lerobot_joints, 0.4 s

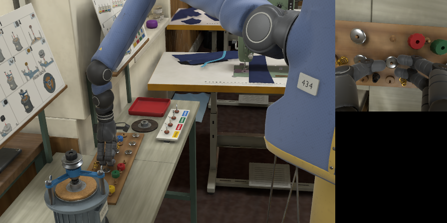R joints 24 105 -67 113 -46 -3 59, 339 -758 21, -1 0 -100, 74 67 -1, 20, tips 0 -23 159, 15 22 160, -15 18 160. Torso joints 746. Base. Camera 1063 538 936, -55 -71 -44, -78 63 -4
{"j1.pos": 23.8, "j2.pos": 105.3, "j3.pos": -67.0, "j4.pos": 113.3, "j5.pos": -46.3, "j6.pos": -2.6, "j7.pos": 58.6, "grip.pos": 13, "thumb_x.pos": 0.0, "thumb_y.pos": -22.5, "thumb_z.pos": 158.7, "index_x.pos": 15.2, "index_y.pos": 21.6, "index_z.pos": 160.1, "middle_x.pos": -15.2, "middle_y.pos": 18.0, "middle_z.pos": 159.5, "t1.pos": 745.9, "forward.pos": 0.0, "left.pos": 0.0, "turn_left.pos": 0.0}

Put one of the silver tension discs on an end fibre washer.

{"j1.pos": 23.8, "j2.pos": 105.3, "j3.pos": -67.0, "j4.pos": 113.3, "j5.pos": -46.3, "j6.pos": -2.7, "j7.pos": 58.6, "grip.pos": 3, "thumb_x.pos": 0.0, "thumb_y.pos": -19.7, "thumb_z.pos": 157.2, "index_x.pos": 15.2, "index_y.pos": 18.6, "index_z.pos": 159.3, "middle_x.pos": -15.2, "middle_y.pos": 17.0, "middle_z.pos": 159.5, "t1.pos": 746.0, "forward.pos": 0.0, "left.pos": 0.0, "turn_left.pos": 0.0}
